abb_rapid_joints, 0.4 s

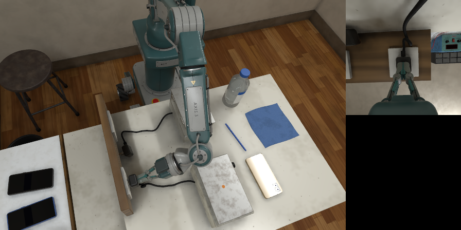R joints 8 55 72 -73 69 122, 641 -267 94, 0 -90 -44, 100 0 0, 0. Base. Camera 820 -278 838, -43 21 -88, 33 94 7
MoveAbsJ [8.3,54.8,72.2,-72.6,68.6,121.7], vmax, fine, tool0;
g_MoveTo 0.0;
Set_base [0.0,0.0,0.0];

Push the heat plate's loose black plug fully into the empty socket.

MoveAbsJ [10.3,55.4,71.1,-73.6,67.2,121.0], vmax, fine, tool0;
g_MoveTo 0.4;
Set_base [0.0,-0.2,0.0];
